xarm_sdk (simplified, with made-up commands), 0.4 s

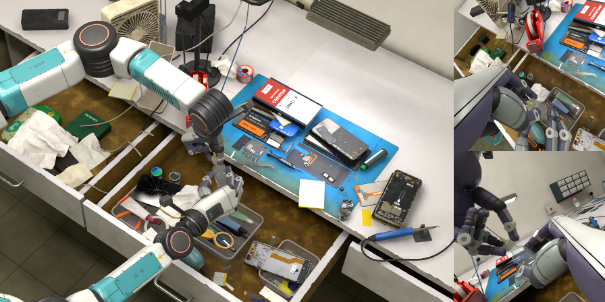R 605 347 128, -15 96 -23, 91 23 35, 27, tips 16 24 122, 20 66 123, 5 66 123, -12 65 120, -28 62 108. L 586 360 169, 34 -14 -93, 67 -67 34, 14, tips 16 -33 122, 24 -62 123, 6 -62 122, -8 -28 65, -17 -31 57. Camera 786 -728 1521, -10 63 -77, 98 21 5
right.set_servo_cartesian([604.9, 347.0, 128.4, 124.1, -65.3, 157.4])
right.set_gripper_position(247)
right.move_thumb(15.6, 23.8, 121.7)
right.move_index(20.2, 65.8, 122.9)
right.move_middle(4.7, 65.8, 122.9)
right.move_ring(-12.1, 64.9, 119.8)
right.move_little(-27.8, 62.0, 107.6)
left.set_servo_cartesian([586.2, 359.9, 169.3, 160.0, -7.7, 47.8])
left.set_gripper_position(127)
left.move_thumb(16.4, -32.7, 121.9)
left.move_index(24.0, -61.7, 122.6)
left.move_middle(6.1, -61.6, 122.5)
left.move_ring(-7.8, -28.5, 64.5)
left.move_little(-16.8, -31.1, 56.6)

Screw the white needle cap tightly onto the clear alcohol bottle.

right.set_servo_cartesian([604.9, 346.8, 128.4, 124.2, -65.3, 157.4])
right.set_gripper_position(112)
right.move_thumb(16.9, 56.2, 108.8)
right.move_index(20.5, 45.5, 117.0)
right.move_middle(4.4, 56.6, 119.8)
right.move_ring(-11.5, 58.4, 118.0)
left.set_servo_cartesian([585.1, 357.6, 167.8, 160.5, -7.8, 47.7])
left.set_gripper_position(0)
left.move_thumb(16.5, -51.7, 114.9)
left.move_index(22.5, -51.4, 119.8)
left.move_middle(5.3, -52.0, 117.7)
left.move_ring(-8.0, -28.5, 63.0)
left.move_little(-16.3, -31.2, 57.3)
